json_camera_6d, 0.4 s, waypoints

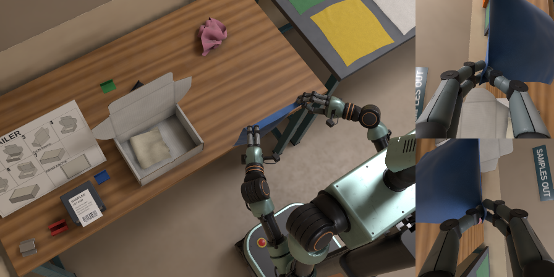R 331 -132 1602, -92 -24 29, -10 -58 -81, 0, tips 0 -7 146, 12 5 147, -12 3 147. L 155 -27 1548, 3 -81 58, 10 58 81, 0, tips 0 6 147, 12 -6 147, -12 -5 148. Base. Camera 2476, 6 -37 -93
{"right": {"position": [0.331, -0.132, 1.602], "rotation": [-0.367, 0.773, -0.517, -0.099, -0.585, -0.805], "gripper": 0.000, "thumb": [0.000, -0.007, 0.146], "index": [0.012, 0.005, 0.147], "middle": [-0.012, 0.003, 0.147]}, "left": {"position": [0.155, -0.027, 1.548], "rotation": [0.995, -0.032, -0.096, 0.097, 0.585, 0.805], "gripper": 0.000, "thumb": [0.000, 0.006, 0.147], "index": [0.012, -0.006, 0.147], "middle": [-0.012, -0.005, 0.148]}, "base": [0.000, 0.000, 0.000]}

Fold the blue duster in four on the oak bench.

{"right": {"position": [0.338, -0.100, 1.643], "rotation": [-0.369, 0.771, -0.519, -0.110, -0.591, -0.799], "gripper": 0.000, "thumb": [0.000, 0.005, 0.140], "index": [0.012, -0.004, 0.143], "middle": [-0.012, -0.006, 0.143]}, "left": {"position": [0.162, 0.006, 1.590], "rotation": [0.993, -0.046, -0.106, 0.113, 0.594, 0.797], "gripper": 0.000, "thumb": [0.000, -0.007, 0.140], "index": [0.012, 0.004, 0.143], "middle": [-0.012, 0.006, 0.143]}, "base": [0.000, 0.000, 0.000]}
